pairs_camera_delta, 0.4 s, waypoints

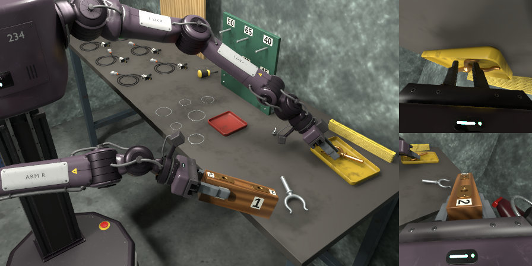R 54 128 903, 93 31 20, 7 37 -92, 45. L 421 62 1199, 73 67 14, 22 -42 88, 27. Camera 810, 0 -79 -61

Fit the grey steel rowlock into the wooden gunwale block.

R: position x=+0 y=-1 z=-1 rotation rx=-0.1 ry=+0.2 rz=-0.3 grip=-13 | L: position x=-7 y=-22 z=-28 rotation rx=+1.5 ry=+0.9 rz=+2.1
